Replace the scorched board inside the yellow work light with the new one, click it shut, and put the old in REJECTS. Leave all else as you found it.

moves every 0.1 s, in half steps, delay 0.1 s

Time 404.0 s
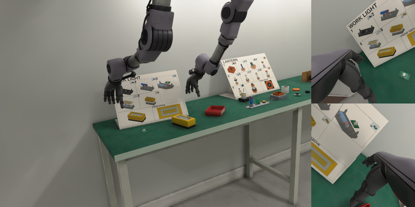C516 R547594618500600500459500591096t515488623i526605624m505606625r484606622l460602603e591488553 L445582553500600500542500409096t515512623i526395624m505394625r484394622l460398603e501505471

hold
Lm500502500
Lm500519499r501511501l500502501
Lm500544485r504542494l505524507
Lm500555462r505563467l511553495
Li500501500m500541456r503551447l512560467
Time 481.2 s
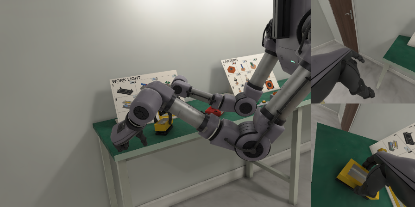C516 R498614556502600499406502534051t516512624i523578626m505578625r488543556l472541551e592589522 L469590445513586550599495484057t515503624i525405626m505456574r489460566l473462559e560583415

hold
hold
hold
R500500500
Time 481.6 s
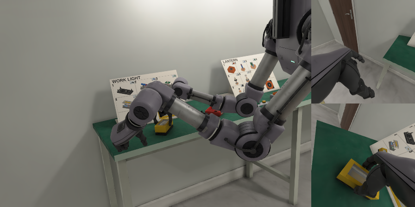C516 R498615556501600500406501534051t516512624i523578626m505578625r488543556l472541551e593590521 L469590445512586550599495484057t515503624i525405626m505456574r489460566l473462559e560583415

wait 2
R500508500
R500514500t503541488
R500518500
R500522500
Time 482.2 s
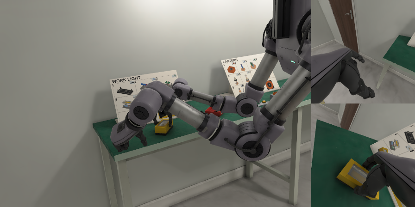C516 R498616556501600500406501534051t516511624i523578625m505578625r488543556l472541551e593590521 L469590445512586550599495484057t515503624i525405626m505456574r489460566l473462559e560583415

R501528499499500499500
R504532499
R506536497
R506536497
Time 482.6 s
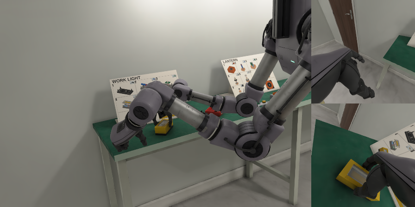C516 R497617556500600500406500534051t515508624i523574625m505574624r488543556l472541551e593590521 L469590445512586550599495484057t515503624i525405626m505456574r489460566l473462559e560583415

hold
R509534498
R509524498
R509514498
R509506498
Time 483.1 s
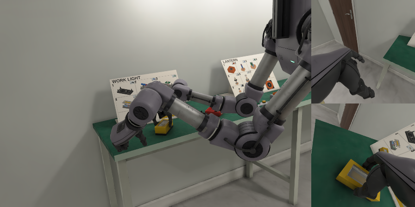C516 R497617556501600500406501534051t515508624i523574625m505574623r488543556l472541551e593590521 L469590445512586550599495484057t515503624i525405626m505456574r489460566l473462559e560583415

R506498497
R504494499
R503490500
hold
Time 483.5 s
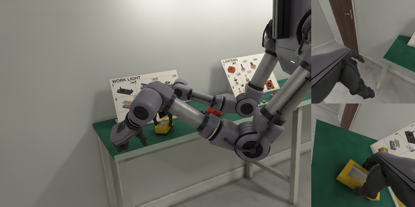C516 R498616556501600499406502534052t515509624i523575625m505576625r488543556l472541551e593590521 L469590445512586550599495484057t515503624i525405626m505456574r489460566l473462559e560583415

hold
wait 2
R500498500
hold
hold
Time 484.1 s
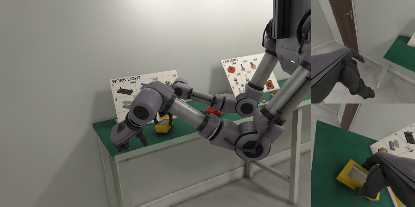C516 R498616556501600500406501534052t514509624i523575625m505576625r488543556l472541551e593590521 L469590445512586550599495484057t515503624i525405626m505456574r489460566l473462559e560583415

hold
R504486502500494500500
R511474506500488500500
R526478514500472500500
R539490519500458500500
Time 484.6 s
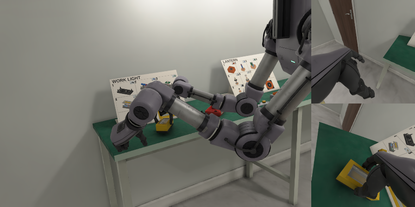C516 R499613556501600500405501530052t514509624i523575625m505576625r488543556l472541551e594590523 L469590445512586550599495484057t515503624i525405626m505456574r489460566l473462559e560583415

R547498522500452500500
R546498523500450500500
R546498523497448500500
R546500523497448500500
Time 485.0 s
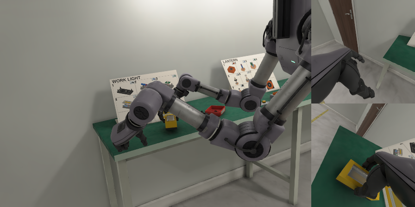C516 R508612561501600501400501498052t514509624i523575625m505576625r488543556l472541551e604589538 L469590445513586550599495484057t515503624i525405626m505456574r489460566l473462559e560583415

R547500525500448500500
R546500523500450500500t505544489
R547500522497450500500
R544500522497452500500
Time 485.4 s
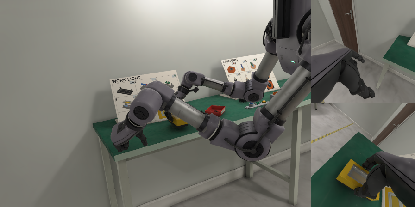C516 R517612565501600501407501462052t514509624i523575625m505576625r488543556l472541551e614582555 L469590445513586550599495484057t515503624i525405626m505456574r489460566l473462559e560583415

R532506517499466499500
R517512509500480500500
R506516503
R503516500499498499500t505543489m500481493
